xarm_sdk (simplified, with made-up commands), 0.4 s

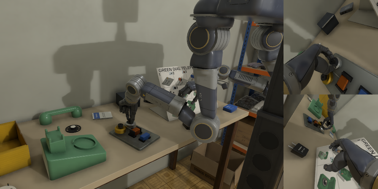R 330 -41 113, 30 20 -93, 36 88 30, 63, tips 14 7 125, 24 85 125, 6 86 126, -9 40 66, -21 39 59. L 398 276 54, -1 0 -100, -96 29 1, 23, tips 16 -28 124, 24 -65 125, 6 -66 125, -9 -40 59, -21 -40 53. Base. Camera -301 748 489, 75 -57 -34, -59 -81 5
right.set_servo_cartesian([330.0, -41.1, 113.0, 161.9, 10.9, 154.1])
right.set_gripper_position(557)
right.move_thumb(14.5, 7.5, 124.5)
right.move_index(23.8, 85.2, 125.3)
right.move_middle(6.2, 85.6, 125.6)
right.move_ring(-9.5, 40.3, 66.2)
right.move_little(-21.4, 38.9, 59.3)
left.set_servo_cartesian([398.5, 275.8, 53.8, 179.3, -0.1, -107.1])
left.set_gripper_position(203)
left.move_thumb(16.2, -27.7, 124.3)
left.move_index(23.7, -65.1, 124.8)
left.move_middle(6.4, -66.2, 124.9)
left.move_ring(-9.3, -39.7, 58.5)
left.move_little(-21.2, -39.9, 53.2)
base.move(0.0, 0.0, 0.0)

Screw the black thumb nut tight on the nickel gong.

right.set_servo_cartesian([330.3, -41.2, 112.9, 162.0, 10.9, 154.1])
right.set_gripper_position(561)
right.move_thumb(14.5, 7.4, 124.5)
right.move_index(23.8, 86.2, 125.3)
right.move_middle(6.1, 85.8, 125.6)
right.move_ring(-9.5, 40.3, 66.3)
right.move_little(-20.7, 39.5, 59.6)
left.set_servo_cartesian([398.8, 275.1, 54.0, 179.3, 0.2, -64.4])
left.set_gripper_position(221)
left.move_thumb(16.2, -27.2, 123.7)
left.move_index(23.7, -66.5, 124.8)
left.move_middle(6.4, -66.7, 124.9)
left.move_ring(-9.3, -39.7, 60.0)
left.move_little(-21.2, -39.9, 55.2)
